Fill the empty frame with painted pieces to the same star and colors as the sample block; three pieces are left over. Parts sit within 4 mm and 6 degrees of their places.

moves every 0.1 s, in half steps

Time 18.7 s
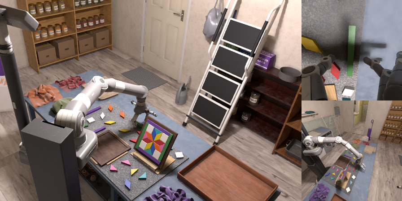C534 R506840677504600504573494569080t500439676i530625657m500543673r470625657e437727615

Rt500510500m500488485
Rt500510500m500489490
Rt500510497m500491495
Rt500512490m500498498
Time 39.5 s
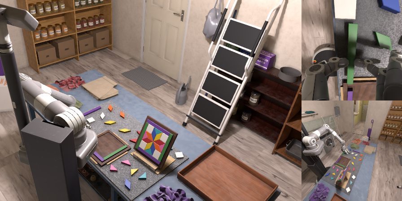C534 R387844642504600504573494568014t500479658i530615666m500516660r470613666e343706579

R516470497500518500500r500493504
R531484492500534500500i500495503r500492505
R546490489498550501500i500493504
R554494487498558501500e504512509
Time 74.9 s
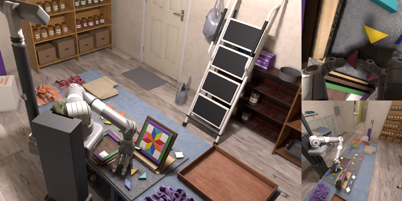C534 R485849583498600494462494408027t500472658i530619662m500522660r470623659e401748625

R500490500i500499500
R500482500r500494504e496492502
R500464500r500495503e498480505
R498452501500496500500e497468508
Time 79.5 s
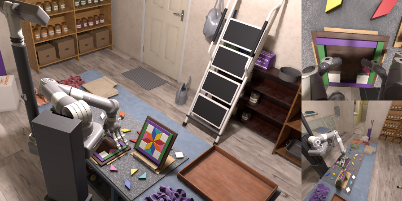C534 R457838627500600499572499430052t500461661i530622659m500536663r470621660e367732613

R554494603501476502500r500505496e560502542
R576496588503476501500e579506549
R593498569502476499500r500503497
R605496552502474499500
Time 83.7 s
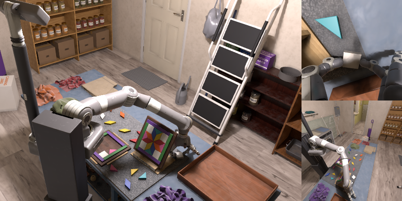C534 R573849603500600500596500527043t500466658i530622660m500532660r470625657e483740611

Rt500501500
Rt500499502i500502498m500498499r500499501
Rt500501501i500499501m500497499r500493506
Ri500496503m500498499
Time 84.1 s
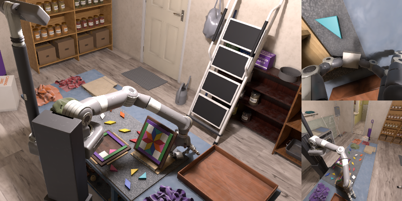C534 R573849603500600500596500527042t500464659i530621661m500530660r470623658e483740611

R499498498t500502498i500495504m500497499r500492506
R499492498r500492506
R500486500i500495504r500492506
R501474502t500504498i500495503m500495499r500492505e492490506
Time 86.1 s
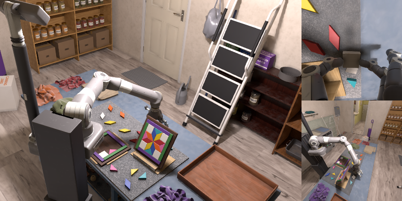C534 R528836652500600500580499560041t500465658i530606671m500529660r470606671e436728632

R388500489498482501500e401476506
R390502475499482503500e404478499
R396504459499484503500
R402506443498484501500
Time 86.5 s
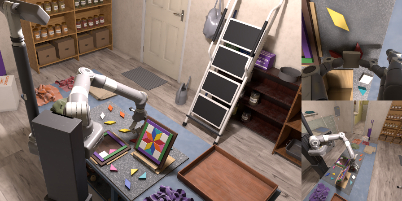C534 R500837647500600501570499571041t500465658i530606671m500529660r470606671e413723632

R410504432498484501500e421472487
R415504425498488501500e430480483
R420506421e431484480
R425506418e439492478
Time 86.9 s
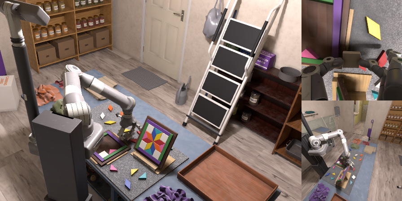C534 R480838631501600501564499577041t500465658i530606671m500529660r470606671e395717628

R431508420499500503500e448492480
R446512433e459496484
R466518457e475508490
R482518476
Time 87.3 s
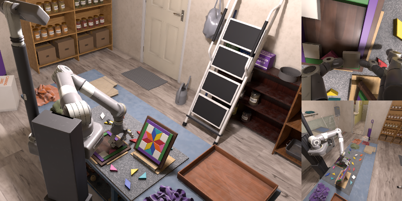C534 R468840617500600501564499577041t500465658i530606671m500529660r470606671e385718624

hold
hold
hold
R500502500498514501500m500496499
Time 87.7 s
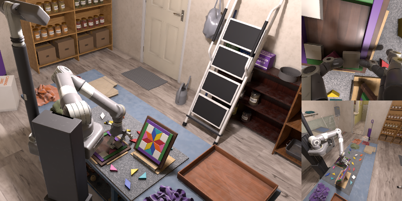C534 R467841616500600500564500577041t500465658i530606671m500529660r470606671e385718624

R501504497498524501500t500502499i500502499r500502499
R501508497500516500500i500503498r500503498
R500508500i500504497m500497499r500504497
R500508500i500504497r500504497
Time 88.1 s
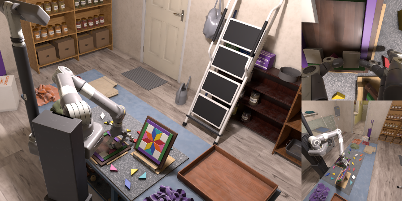C534 R467843616500600500572500569041t500465658i530608669m500529661r470608669e385719624

R500510500i500504497r500504497
R503508501i500504498r500504498
R503504501i500503498
R503502501i500502499r500502499
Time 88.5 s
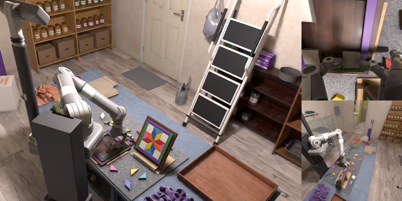C534 R467844616500600500572500569041t500465658i530613666m500529661r470613666e386720625

Ri500501499
R500502500r500501499
Ri500501499
R500500500
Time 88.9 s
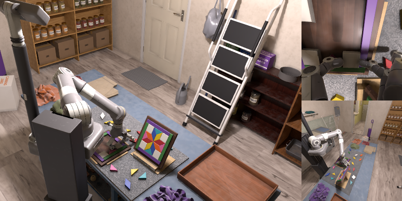C534 R468845616500600500572500569041t500465658i530615665m500529661r470615665e386721625

hold
Rt500501499m500498499
R500498500t500501500m500499500
R500496500t500499500m500501500
R500494500t500498500m500502500
R500490500t500496501m500504500
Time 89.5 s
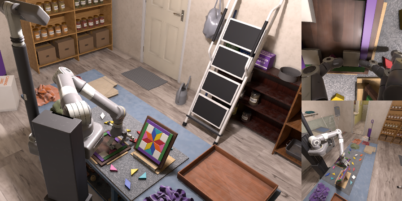C534 R468844616500600500572500569042t500465658i530615665m500530661r470615665e386720625

R500484500t500495503i500504497m500507503r500504497
R504478503t500497503i500507495r500507495
R518476518505502496500i500508494r500508494
R535480536509504491500r500505495e497504499
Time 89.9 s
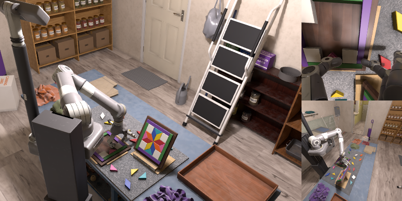C534 R469840618501600501573498569052t500461660i530621660m500536664r470622660e386717625

R556484562505506493500t500500501i500503497r500503497
R575488582501508497500r500502498
R589492588500510500500r500503497
R592494585500510500500i500501499e577518525
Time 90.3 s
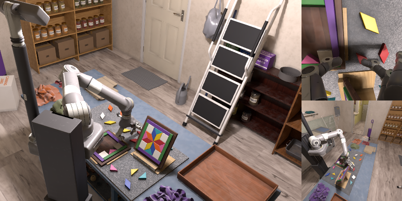C534 R485837634504600503577495564053t500461662i530624657m500537664r470621660e397718629

R592494580502512499500r500505496e576526519
R596496576502514499500r500503497e583530516
R605500562502518499500r500504496
R612504544502522499500
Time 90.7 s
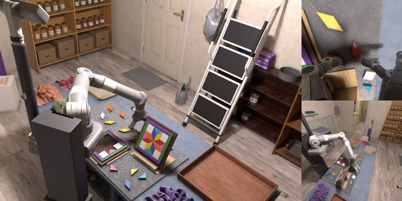C534 R507836651504600502583495555053t500461662i530624657m500537664r470623658e417724632

R616506511504524498500e600530501
R616506482503522496500e595528494
R602512453504514498500e589520491
R583516438e574516489
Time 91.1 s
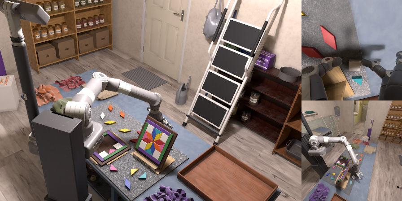C534 R530837649505600501590495542053t500461662i530624657m500537664r470625657e439730631

R553528444e548514490
R527530463501500497500e525518492
R509520482e507514497
hold
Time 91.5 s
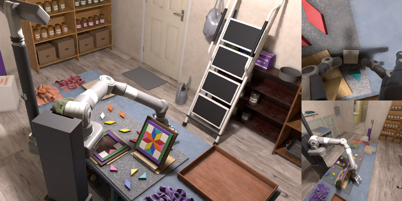C534 R540843639505600502591494541053t500461662i530624657m500537664r470625657e447733629

hold
hold
R498510501
R498520501
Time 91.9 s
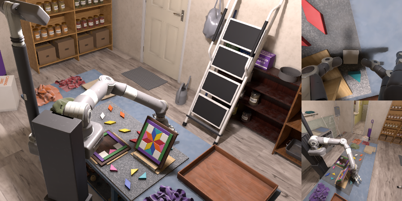C534 R540844639506600503591494541053t500461662i530624657m500537664r470625657e447734629

R500522500
R502518499
R500512500
R500506500
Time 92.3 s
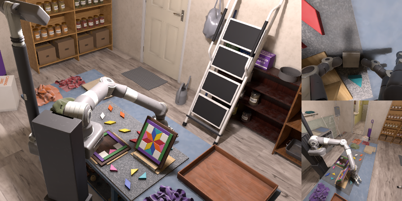C534 R540848639506600502591494541053t500461662i530624657m500537664r470625657e448736628

R500502500
hold
hold
Rt500505496m500495496
R500500500
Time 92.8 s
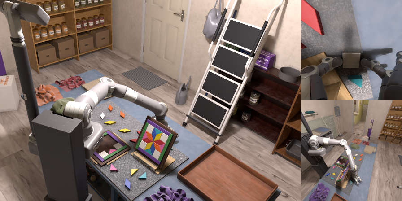C534 R540849639506600503591494541048t500463660i530624657m500534662r470625657e448736628

hold
Rm500496499
Rm500495500
Rt500501500m500495500
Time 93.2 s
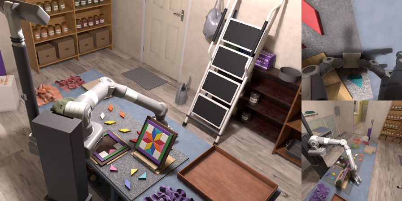C534 R540849639506600503591494541041t500466657i530624657m500530660r470625657e448736628

Rt500497502m500500501
Rt500500501i500498502m500497499r500498502
Ri500494505m500497498r500493506
Rt500502499i500493506m500496498r500493506
Ri500492506r500492506
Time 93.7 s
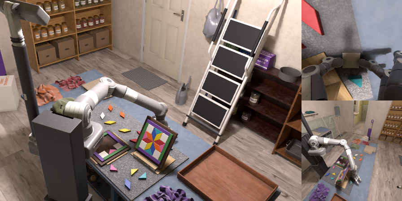C534 R540849639506600503591494541041t500465658i530619662m500529660r470619662e448736628

R500498500i500492506r500492506
R500492500i500492506r500492506
R500486500i500492505r500492505
R500474500i500493504r500493504
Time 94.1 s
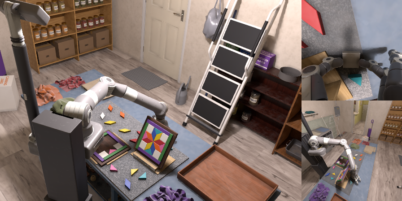C534 R540847639506600503591494541041t500465658i530610668m500529660r470610668e447735629

R500456500e492474506
R494454510e486476507
R479470530e481486507
R457484549498496501500e457492507
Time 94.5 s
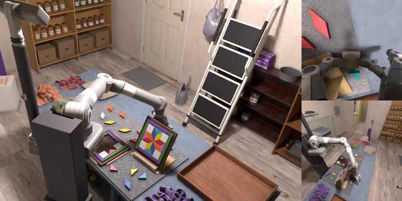C534 R537838643506600503591494542041t500465658i530606670m500529660r470606670e444730630

R428490563498490501500e438492510
R404490555500480500500e421482511
R390492531500466500500e409472508
R385494506500464500500e402468503
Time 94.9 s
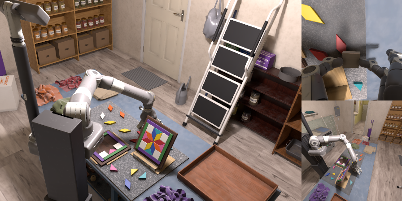C534 R515837653505600504581493559041t500465658i530606670m500529660r470606670e427726633

R384496489500472500500e398472496
R386498479498482501500e402474490
R386500475499488503500e401474483
R385502473499494503500e400480477
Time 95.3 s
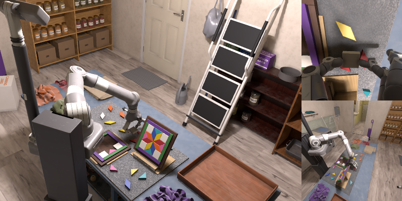C534 R492836649505600505573493568041t500465658i530606670m500529660r470606670e403720630

R386502470e399482469
R388504470498500501500e405486464
R386508471e406486456
R390508471e410488452
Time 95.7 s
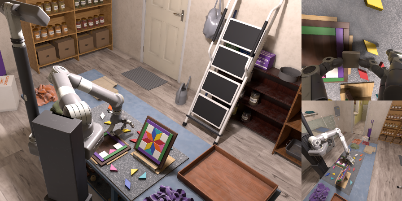C534 R463837642505600505572493569041t500465658i530606670m500529660r470606670e380717622

R395508471e418488450
R415512476e434494456
R446522484
R472518492
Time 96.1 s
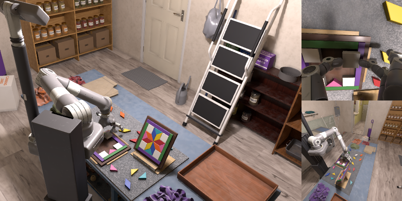C534 R447841638505600504572493569041t500465658i530606670m500529660r470606670e365717612

R490508498
hold
hold
hold
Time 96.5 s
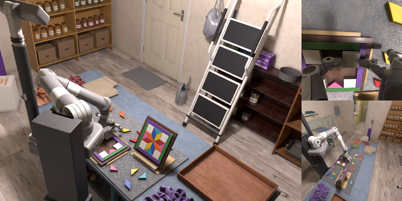C534 R447841638505600504572494569041t500465658i530606670m500529660r470606670e365717612

R500500500500496500500t500501499m500497499
R502504499i500502499m500498499r500501500
R502506499500498500500i500503499m500498500r500503499
R501508502i500504498r500504498
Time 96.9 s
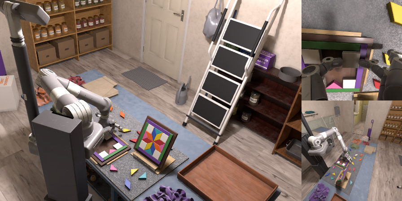C534 R447842638504600504571494570041t500465658i530609669m500529660r470609669e365717612

R500510500i500504498m500499500r500504498
R500510500i500503498r500503498
R501510502i500503498r500503498
R500510504i500502498r500503498
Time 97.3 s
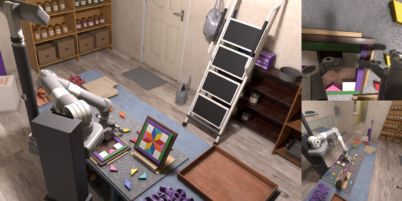C534 R447845638505600504571494571041t500465657i530612667m500529660r470612667e366719613

R499508503i500502498r500502498
Rr500502498
Ri500502499
Rr500501499
hold
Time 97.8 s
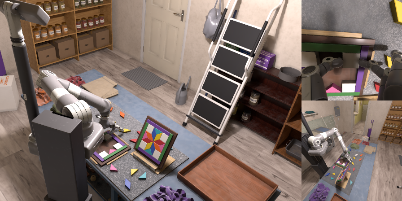C534 R447845638505600504571494570041t500465657i530615665m500529660r470615665e366720613

hold
Rt500501500
R500496500t500499500m500499500
R500492500t500499502m500502500
R500490500t500498504m500503500
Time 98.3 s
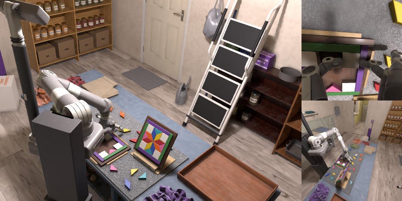C534 R447845638505600504571494570041t500464658i530615665m500529660r470615665e366719613

R500486500t500499502i500502499m500505500r500502499
R504480500500498500500t500500499i500506496m500505500r500506496
R526476499500494500500i500507494r500507494
R554476496500490500500i500506495r500506495e540494527
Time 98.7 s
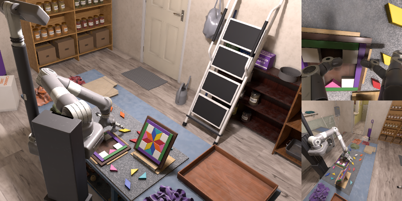C534 R449840638505600505569494572048t500463659i530619662m500534660r470621661e367716614

R589482495500486500500r500504497e566502544
R615488494500482500500i500505496e591506556
R625494493500480500500i500503497e605512556
R623502492500478500500e607516548
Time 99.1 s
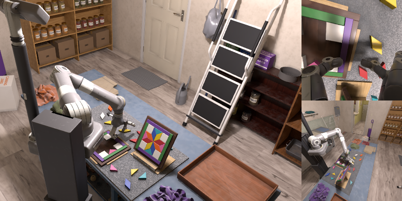C534 R472838637504600505559494581048t500464658i530623658m500535660r470624658e386717625

R616508493500480500500r500501499e609518541
R606510494500482500500i500501499
R578520496500486500500
R547532495500492500500e544532508
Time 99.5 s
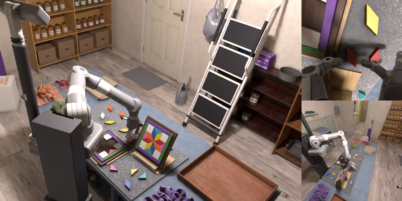C534 R494840635502600505547494588048t500464658i530624657m500535660r470624657e408721631

R519522498
hold
R500500500
hold
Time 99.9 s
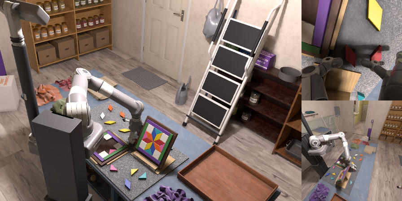C534 R498844635502600505545495589048t500464658i530624657m500535660r470624657e411724632

R500502500t500503500m500496500
R498510501t500501500i500499501m500498499r500499501
R500518500i500496504r500496504
R502520499t500498501i500501500m500499500r500501500
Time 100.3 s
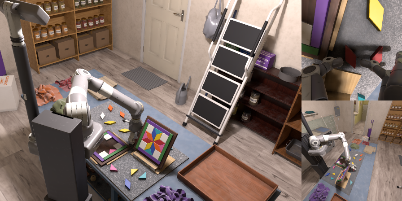C534 R497846635502600505545494589045t500465658i530624658m500533660r470624658e411726632

R501518497t500499500i500498502m500498500r500498502
R500512500t500502499i500502498m500497500r500502498
R500506500t500500499i500501499m500498499r500501499
R500504500t500501499i500499500r500499500
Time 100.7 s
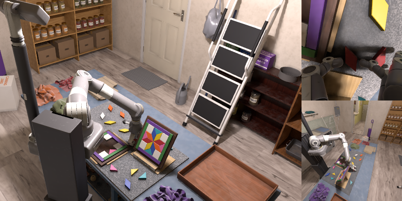C534 R498849635502600505545494589042t500465658i530623659m500530660r470623659e412728632

Rt500502500i500502498m500500501r500502498
Rt500503500i500501499m500499500r500501499
Rt500502500i500505496m500501501r500505496
Rt500505500m500496500
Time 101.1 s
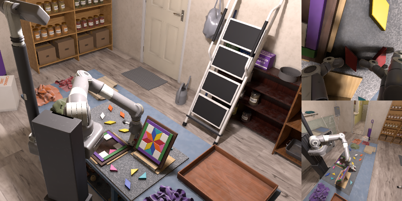C534 R498849635502600505545494589040t500467658i530621660m500530660r470621660e412728631

Rt500505500m500495500
Rt500505500m500495500
Rt500504500m500495500
Rt500503500m500495500
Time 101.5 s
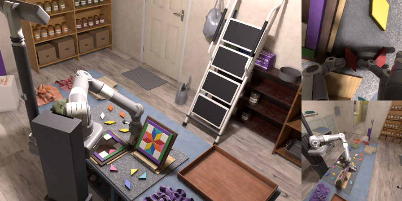C534 R498849635502600505545494589030t500472658i530624657m500525660r470624657e412728631

Rt500503500m500495500
Rt500499500m500499500
R500500500t500500499i500498502m500497499r500498502
Ri500496504r500495504
R500498500t500502499i500494505m500496499r500494505
